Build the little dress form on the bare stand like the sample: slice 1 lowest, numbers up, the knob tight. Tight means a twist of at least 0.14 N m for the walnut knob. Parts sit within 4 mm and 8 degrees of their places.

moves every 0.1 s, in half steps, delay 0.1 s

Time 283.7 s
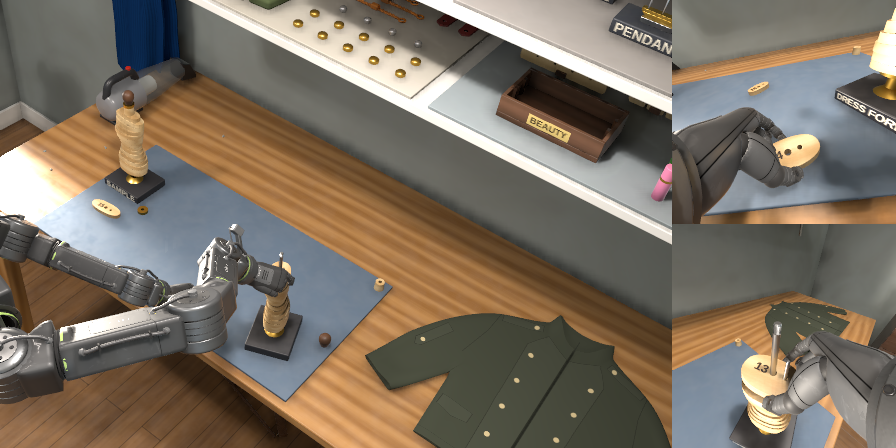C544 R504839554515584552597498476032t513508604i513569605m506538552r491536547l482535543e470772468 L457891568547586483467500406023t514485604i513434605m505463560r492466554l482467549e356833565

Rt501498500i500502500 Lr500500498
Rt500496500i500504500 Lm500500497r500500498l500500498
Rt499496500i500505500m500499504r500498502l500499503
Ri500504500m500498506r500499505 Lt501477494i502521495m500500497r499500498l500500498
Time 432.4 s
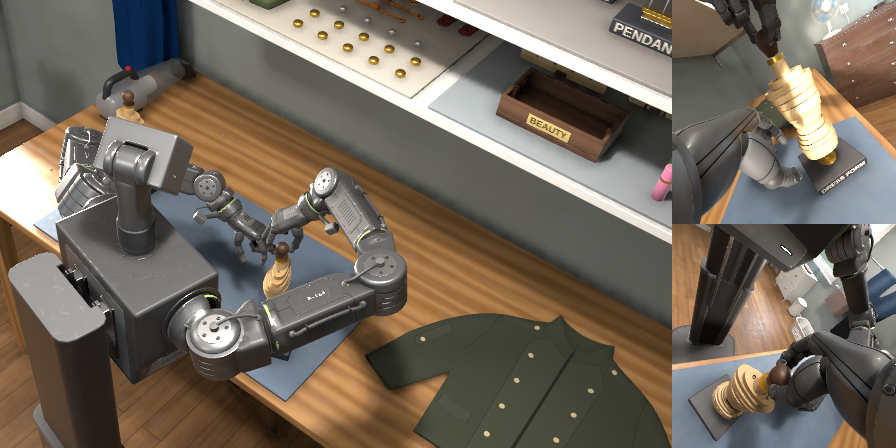C544 R506816557500600500400500495024t513523604i520560605m506561605r492534553l482533548e549764490 L490848577516593468408526530022t512485604i513436605m505463562r491466555l482466549e389801606

R500498496500616500500r500500498
R500498496502632499500t502513497r500500498l500500498e506420424
R498498496503636501500r500500498l500500498
R496498497504626503500e455358468
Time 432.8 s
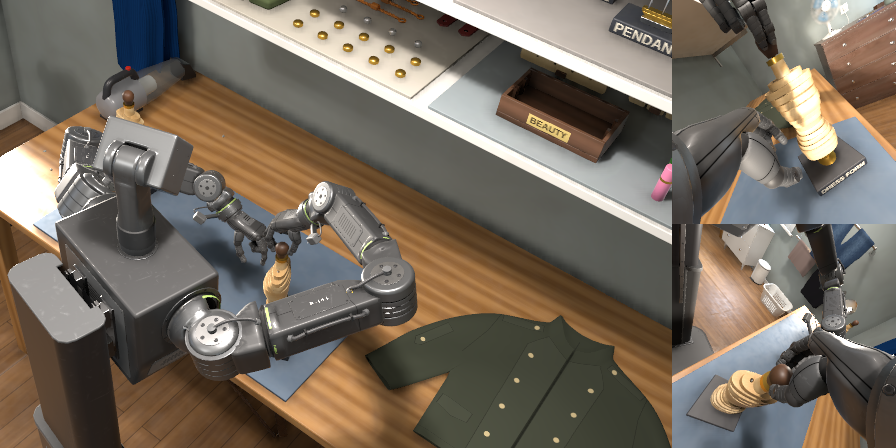C544 R506816557502600499411502546024t512524604i520560605m506560605r492533551l483533546e552758481 L490848577516593468408526530022t512485604i513436605m505463562r491466555l482466549e389801606

R498498496505604504500r500501498l500501498e442366491
R498498496502574504500t501509498i499495499m499496499e446396505
R499498498502532504500t500503499i500499500m500499500r500500501l500500501
R499498498501492502500t500499500i500501500m500501500
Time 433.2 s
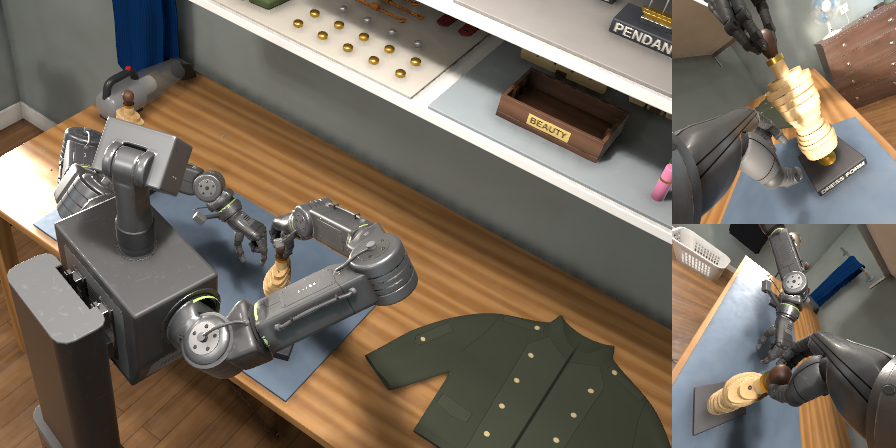C544 R506816557501600500453501588024t514523605i520560605m506560605r492534549l482534544e545738477 L490848577516593468408526530022t512485604i513436605m505463562r491466555l482466549e389801606

R501500497500450500500i500502500m501502500
R501500497500414500500t500499500i500503500m500503500
R501500497498384501500t500499500i500503500m500503500e545636523
R501498497499366503500t500498500
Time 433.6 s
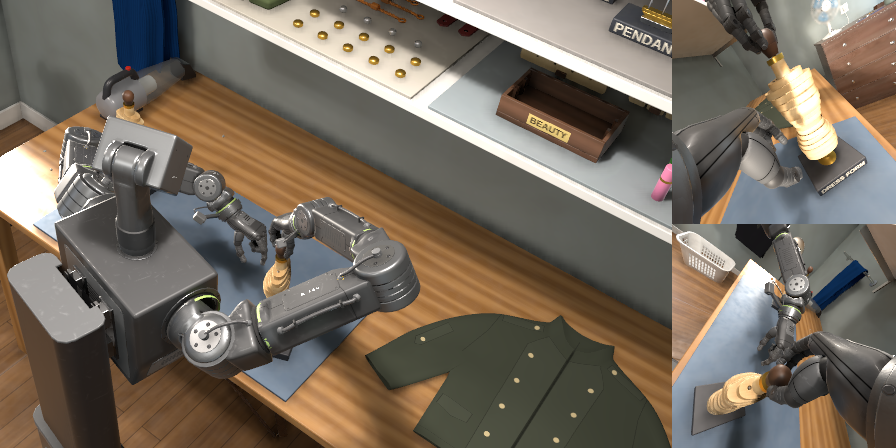C544 R506816557502600500441501580028t514521605i520562605m506562605r492534550l482533545e549746476 L490848577516593468408526530022t512485604i513436605m505463562r491466555l482466549e389801606

R499498498499362503500t499496500i500501500m500499500r500500501l500500501e499592573
R496496497500370504500t499502500i500496500m500497500r499500505l500500505
R495498498500394504500i500494500m500495500
R496498497499424503500m500497500e477516558
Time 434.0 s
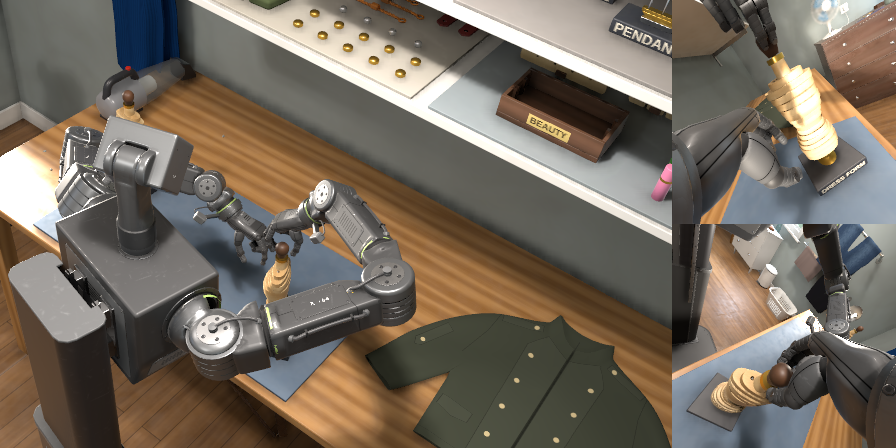C544 R507816557502600500403502523031t513519605i520563606m506562605r492533552l482533547e552762485 L490848577516593468408526530022t512485604i513436605m505463562r491466555l482466549e389801606

R498498496499466503500t500503499i500499499m500499499
R500498496500506500500t500508498i499498499m500498499r500500499l500500499
R500498496500552500500t501513496i499495498m500495498r500500497l501500498e512478464
R500498496502586499500i499494499
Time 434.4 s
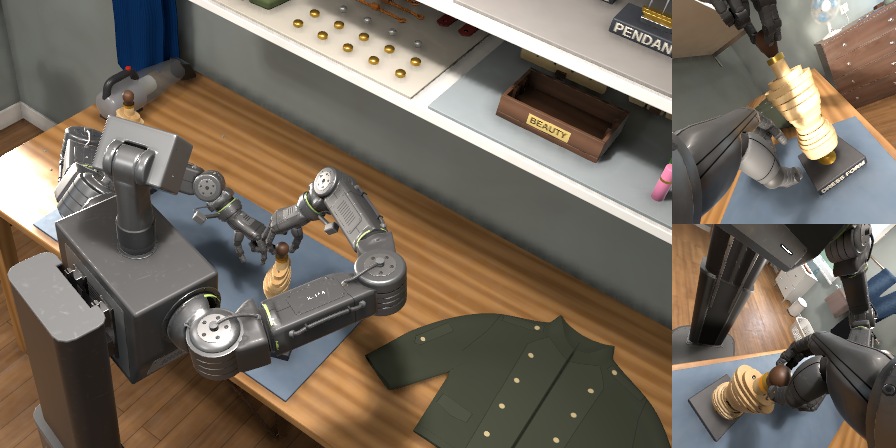C544 R506816557500600500400500495026t513522604i520560605m506560605r491534555l482533550e549764491 L490848577516593468408526530022t512485604i513436605m505463562r491466555l482466549e389801606

R500498496502616499500t501512497i499493499m499494499l501500498e517442422
R500498496502632499500r500500498l501500498
R498496496503636501500r500500498e483388441
R498496496504628503500m500494498r500500498l500500498
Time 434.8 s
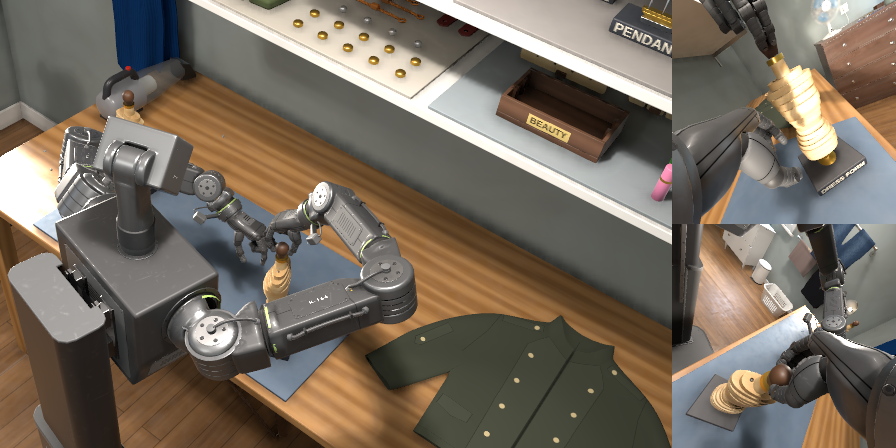C544 R506816557502600500411502546024t513523604i520560605m505560605r491534552l482533547e552756481 L490848577516593468408526530022t512485604i513436605m505463562r491466555l482466549e389801606

R498496496505604504500
R498496496505574504500t501509498i500495499m500496499r500500498e438388504
R498496496502532504500t500503500i500499500m500499500r500501500
R501498497501492502500t500500499i500501500m500501500r500500501l501500501
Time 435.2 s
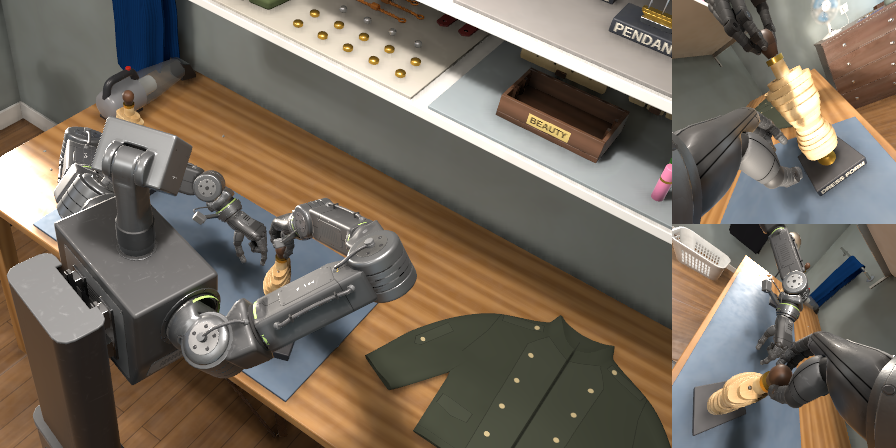C544 R506816557501600500453501588024t513523604i520559605m505559605r492533550l482533546e544736477 L490848577516593468408526530022t512485604i513436605m505463562r491466555l482466549e389801606

R501498497498450501500t500499500i499502500m500502500
R503500496498414501500i500503500m500503500
R503500496498384501500t500499500i500503500m500503500e550644521
R500500496499366503500i500501500m500501500
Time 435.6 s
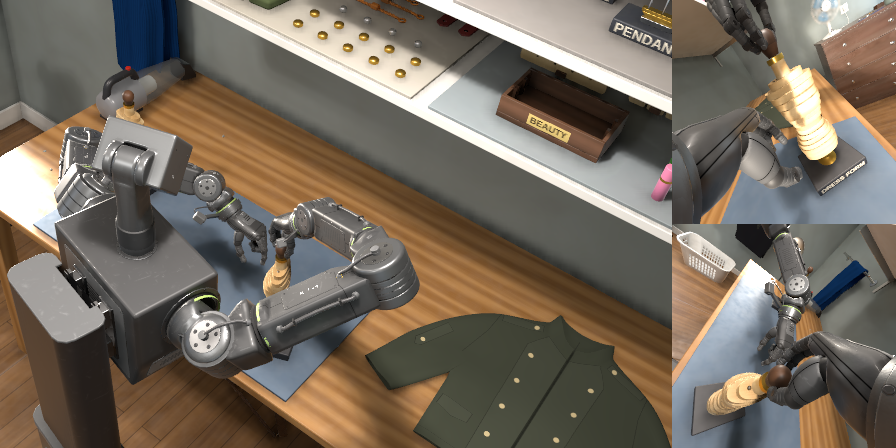C544 R506816557502600500441501580028t513520604i520561605m505561605r492533551l483533546e549745476 L490848577516593468408526530022t512485604i513436605m505463562r491466555l482466549e389801606

R496498497499362503500t500498500e500592571
R495496498500370504500t500502500i500499500m500497500r500500505l500500504
R495496498500394504500t500503500m500495500e477538574
R496498497499424503500m500495500e477514558
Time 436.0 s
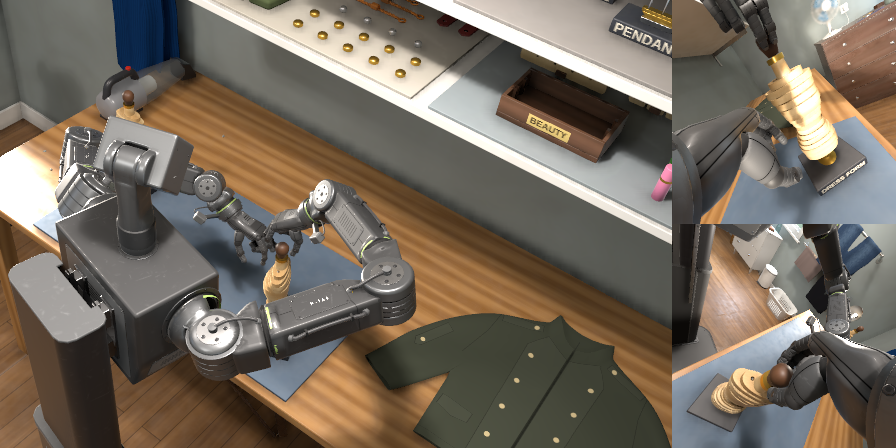C544 R507816557502600500403502523030t513519604i520563605m505562605r492533552l483533547e551762485 L490848577516593468408526530022t512485604i513436605m505463562r491466555l482466549e389801606

R498498496501466502500t499500500i500499500m500499500
R500500496500506500500t500506499i500497500m500499499r500501499l500500499
R500498496500552500500t500511497i500495499m500497498r500500497l500500498e512480464
R502500495500586500500t501509498
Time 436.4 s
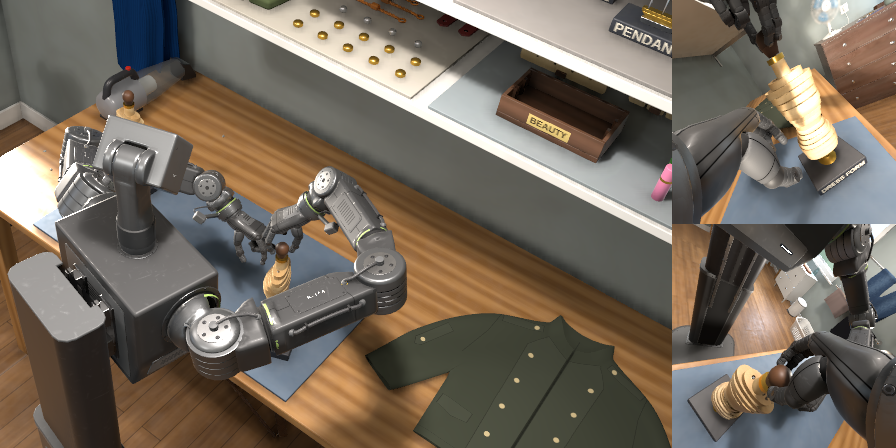C544 R506816557500600500400500495027t513521605i520561605m505560605r492534556l482533550e549763491 L490848577516593468408526530022t512485604i513436605m505463562r491466555l482466549e389801606

R499498494502616499500t501509498i499496499m500495499r500500498l501500498e517444422
R499498494502632499500t502510498i499495499m500494499r500500498l501500498
R497498495503636501500t502511497r500500498e482384442
R498498496504628503500t502512497i499494499m500493498r500500498l500500498
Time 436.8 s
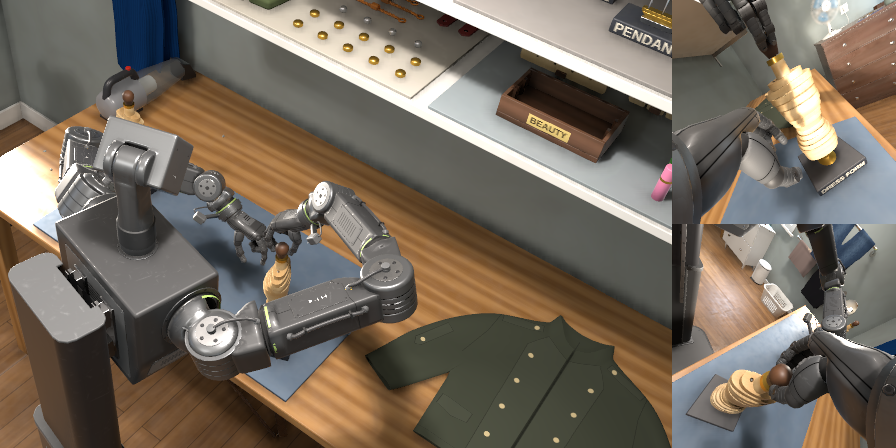C544 R506816557502600499411502546024t512523604i520560605m505560605r492534553l483533548e552756481 L490848577516593468408526530022t512485604i513436605m505463562r491466555l482466549e389801606

R498496496505604504500t502512497r500500498l500500498
R498496496504578503500r500500498e428380510
R498496496502546504500
R498498496501524502500r500501498l500501498
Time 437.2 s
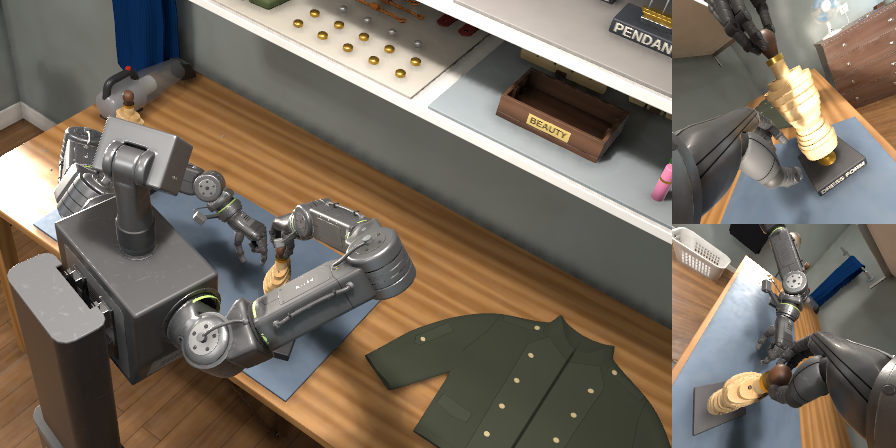C544 R506816557501600500453501588024t513523604i520560605m505559605r492533550l482533545e543735478 L490848577516593468408526530022t512485604i513436605m505463562r491466555l482466549e389801606

hold
hold
hold
Rr499501499l500501499
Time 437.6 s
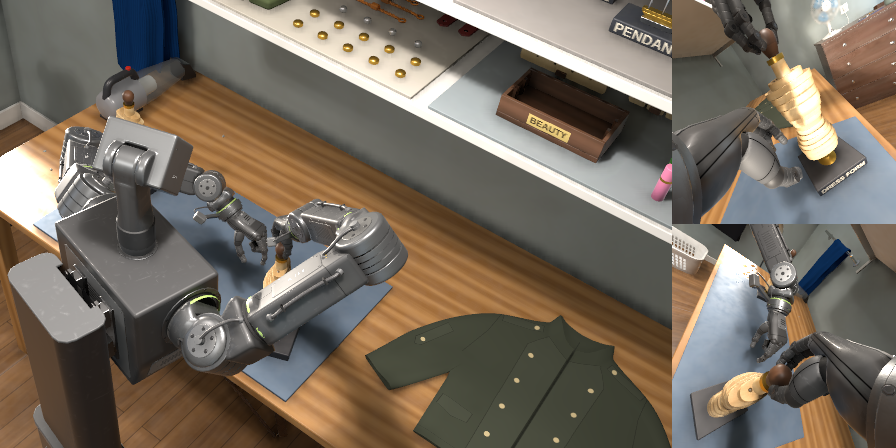C544 R506816557500600500462500593024t513523604i520560605m505559605r492534548l482534544e540730479 L490848577516593468408526530022t512485604i513436605m505463562r491466555l482466549e389801606

R499498498500498500500t502510498i499496500m500496499r500501499
R499498498500486500500t501503500i500499500m500499500r501500500l500500501
R499498498500468500500t500499500i500501500m500501500r500499501l500499501
R501498497500440500500t500499500m500501500
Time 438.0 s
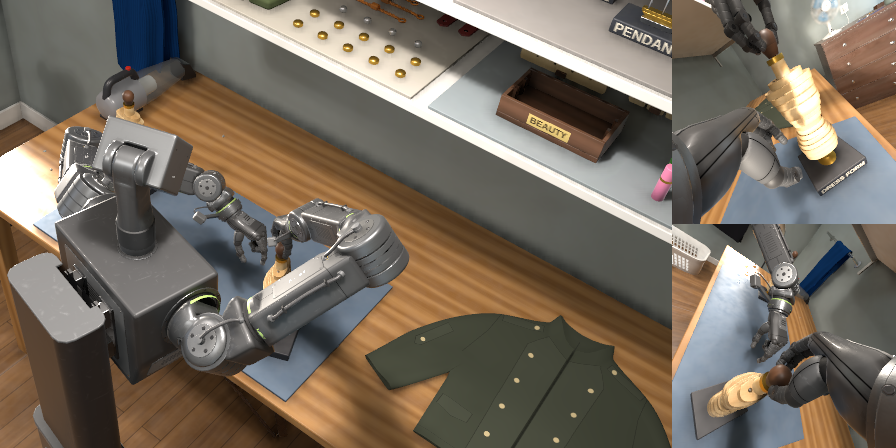C544 R506816557501600500459500591025t513521605i520560605m505559605r492535548l482535543e541731478 L490848577516593468408526530022t512485604i513436605m505463562r491466555l482466549e389801606

R501500497500412500500t500499500i500502500m500502500e570642494
R503500496500384500500t500499500i500503500m500503500
R501500497499366503500t500498500i500502500m500502500e525624550
R498498496500362504500t500497500i500499500r500500501l501500501
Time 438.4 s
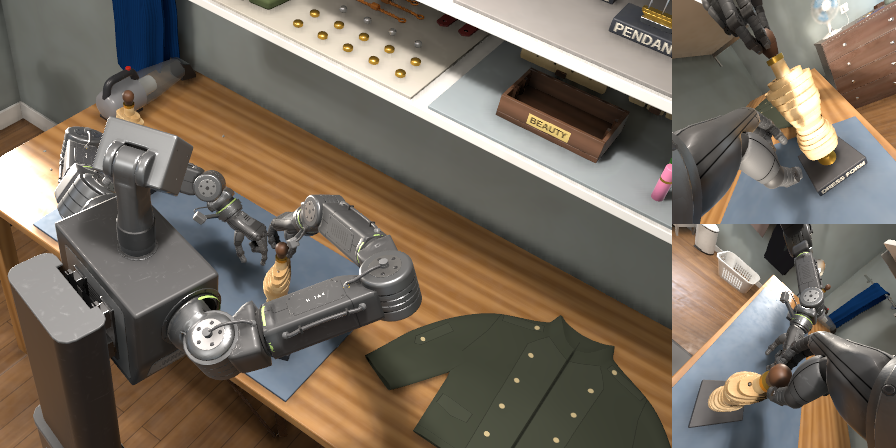C544 R506816557502600499423502564030t513520605i520562605m505562605r492534548l482534544e551750477 L490848577516593468408526530022t512485604i513436605m505463562r491466555l482466549e389801606

R496498497500370504500t500503500i500497500m500497500r500500507l501499506
R496498497500394504500i500495500m500495500
R496498497499422503500i500499500m500495500e478524560
R498498496500466500500t500503499i500499499m500499499
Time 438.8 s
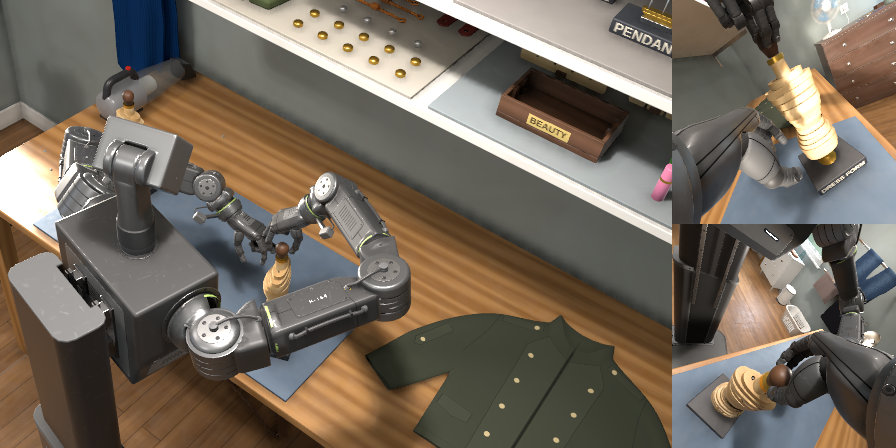C544 R506816557500600500400500504026t513521605i520560605m505560606r492534555l482533549e551763487 L490848577516593468408526530022t512485604i513436605m505463562r491466555l482466549e389801606

R500498496500506500500t500509497i499496499m500497498r500500499l500500499
R500500496502552499500t500516495i499493499m500494498r500500497l500500498
R500498496502586499500t501517495i499492499m500493498e519470439
R500498496502616499500t501511497i500495499m500495498r500500498l501500498
